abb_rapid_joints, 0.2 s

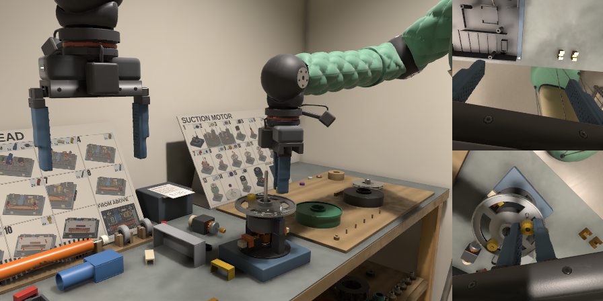R joints 65 28 -99 123 60 -86 -143, 487 35 997, 0 0 -100, -87 49 0, 17. L joints 50 85 -72 138 71 -78 55, 456 408 1106, 0 0 -100, 0 -100 0, 110. Torso joints 930. Base. Camera -29 580 1204, 77 -61 -18, -62 -79 1
T_ROB_R: MoveAbsJ [64.8,28.1,-98.6,123.1,59.9,-85.6,-142.8], vmax, fine, tool0;
T_ROB_R: g_MoveTo 16.9;
T_ROB_L: MoveAbsJ [49.9,85.3,-72.3,138.4,70.6,-77.7,54.7], vmax, fine, tool0;
T_ROB_L: g_MoveTo 110.0;
Set_torso [930.1];
Set_base [0.0,0.0,0.0];

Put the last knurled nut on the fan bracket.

T_ROB_R: MoveAbsJ [64.0,28.0,-99.3,122.1,58.7,-84.7,-143.1], vmax, fine, tool0;
T_ROB_R: g_MoveTo 0.0;
Set_base [0.0,-0.1,0.0];
